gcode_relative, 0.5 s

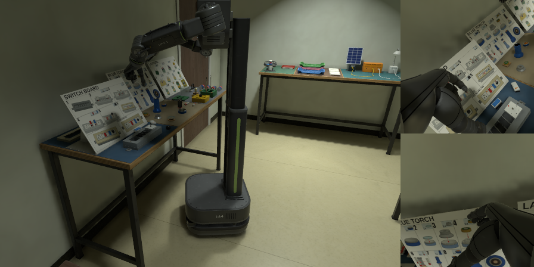R 454 -329 329, 32 72 -61, 72 -60 -34, 81, tips 13 -10 103, 18 89 104, 3 90 105, -11 90 102, -24 88 86. L 410 353 301, -11 -18 -98, -74 67 -4, 43, tips 13 -1 104, 12 -78 105, 6 -37 62, -9 -34 56, -18 -33 50. Base. Camera 181 1553 567, -4 -92 -40, -100 5 -1

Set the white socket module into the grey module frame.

T1 G91 G1 X0.1 Y-0.3 Z-0.1
T2 G91 G1 X21.0 Y-18.8 Z22.2 A4.5 B-1.5 C-4.5 S43.6
